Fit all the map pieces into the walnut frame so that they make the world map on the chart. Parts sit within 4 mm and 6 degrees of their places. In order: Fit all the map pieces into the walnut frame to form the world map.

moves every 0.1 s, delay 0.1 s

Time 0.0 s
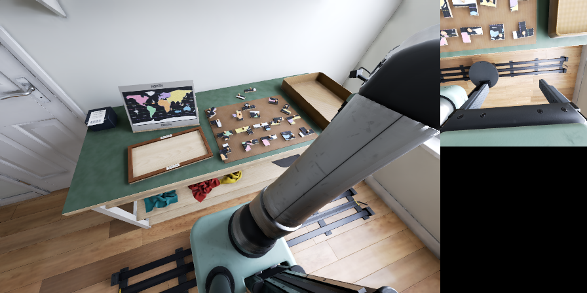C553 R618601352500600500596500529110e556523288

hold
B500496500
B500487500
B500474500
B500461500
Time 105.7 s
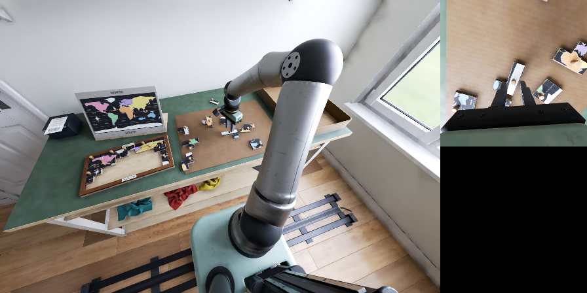C553 R512646388500600500437500578028e541534321

R500514500
R500514500
R499511500
R499506500
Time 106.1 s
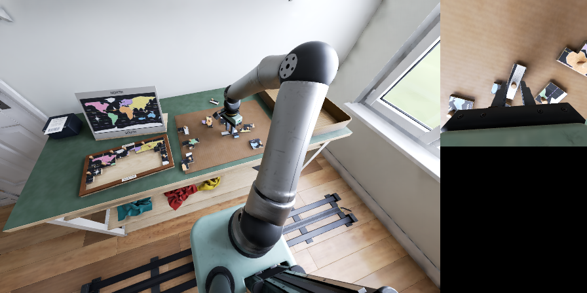C553 R512651388500600500437500578028e541536324

hold
hold
R501500500500500500472
hold
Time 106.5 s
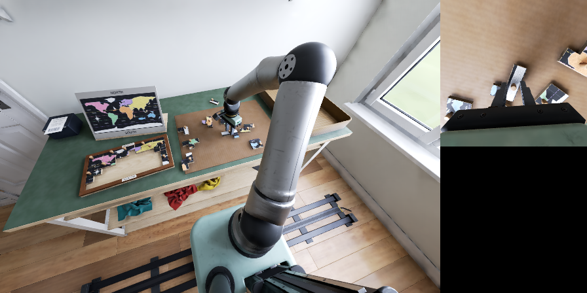C553 R512652388500600500437500578019e542536324

hold
hold
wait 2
R499488500
R499476499500501500500
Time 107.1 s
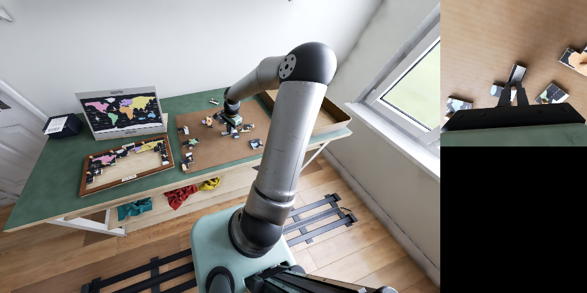C553 R512650388500600500437500578011e541535323

R495474497500508499500
R490480495500515500500
R484487491500518500500
R481492489500519500500
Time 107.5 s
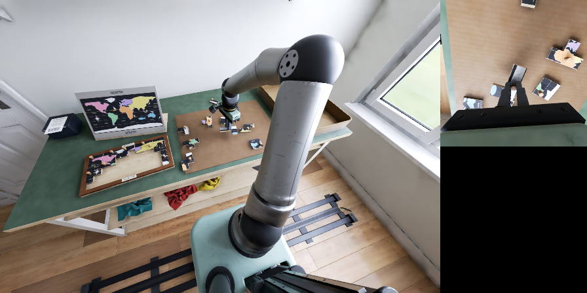C553 R508641386500600500453500589011e537531317

R479496489499519500500
R480498488499518500500
R479498488500518500500
R479498488500519500500
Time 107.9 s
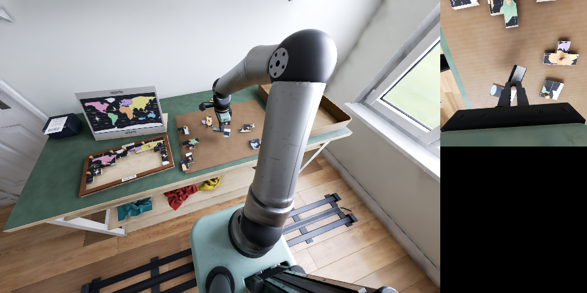C553 R499639380500600500481500598011e531528314

R480498488500519500500
R480498488500518500500
R479498488500518500500
R479499488500518500500
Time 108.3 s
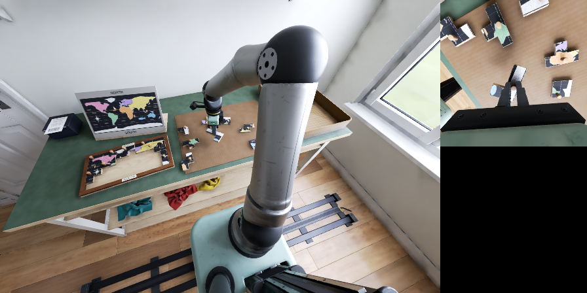C553 R489638375500600500510500600011e526527311

R479499488500519500500
R480499488500519500500
R480499488499518500500
R479499488499518501500
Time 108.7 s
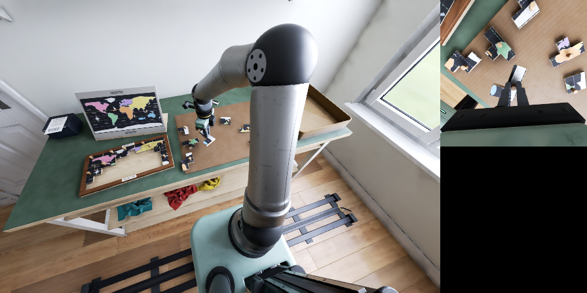C553 R480638370500600500538500592011e521526309

R479499489500519500500
R480499488500519500500
R479499488500518500500
R479500488500518500500
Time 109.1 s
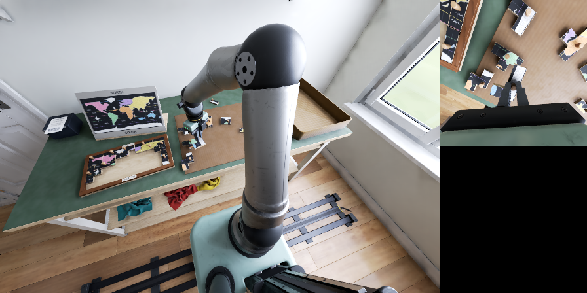C553 R471638364500600500563500578011e516526307

R479500488500518500500
R480500489500518500500
R480500489500519500500
R479500488500519500500
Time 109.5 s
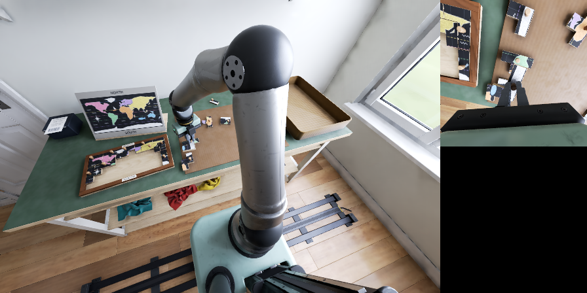C553 R463638360500600500581500559011e512526306

R479500488500518500500
R479501488500518501500
R479501488500519501500
R480500488500519500500
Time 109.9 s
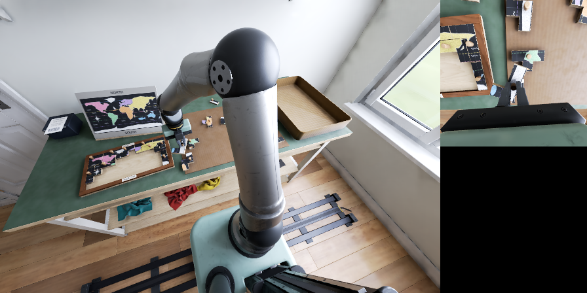C553 R452638354500600500595500530011e506526304

R480501488500518500500
R479501488500518500500
R479501488500519500500
R479502488500519500500
